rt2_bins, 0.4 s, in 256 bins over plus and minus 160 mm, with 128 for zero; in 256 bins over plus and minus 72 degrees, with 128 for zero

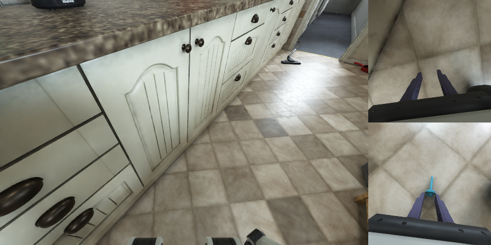R 147 -337 22, -24 -19 -95, -64 77 0, 34. L 57 348 45, 0 0 -100, 0 -100 0, 50. Base. Head 0 46. Camera 151 0 993, 70 0 -72, 0 -100 0

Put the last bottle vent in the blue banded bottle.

0 128 128 128 128 128 128 159 128 128 128 128 128 128 155 128 128 128 128 128
